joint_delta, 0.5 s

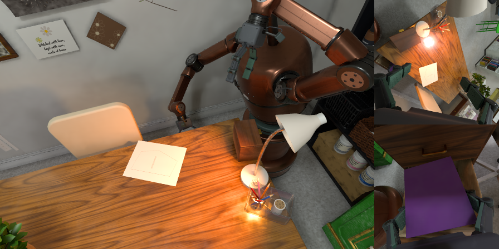R joints 64 37 -72 72 -79 49 -70, 592 38 477, -10 58 -81, 98 18 1, 125. L joints 33 140 43 115 132 -108 1, 419 325 1214, 42 33 -85, 65 55 53, 138. Torso joints 168. Camera 679 897 1754, -6 -63 -78, -97 23 -11

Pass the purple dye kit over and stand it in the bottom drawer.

R433383510295529471334495 L500500500501500500500500
